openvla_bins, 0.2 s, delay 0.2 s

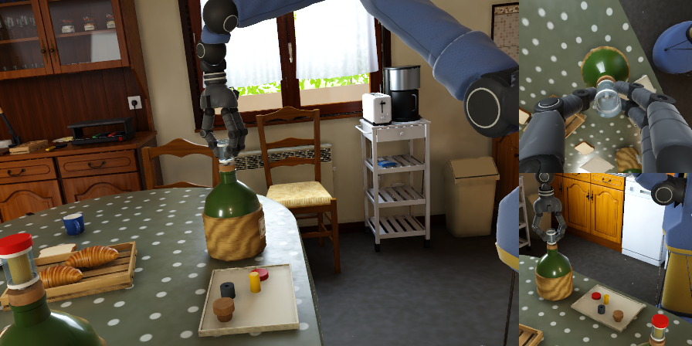R -95 -61 1178, 11 97 23, 78 6 -62, 25, tips 0 -24 175, 15 24 177, -15 23 177. Camera 518, -10 -96 -25

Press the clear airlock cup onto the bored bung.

129 132 129 128 128 128 17 128 128 128 128 128 128 128 128 128
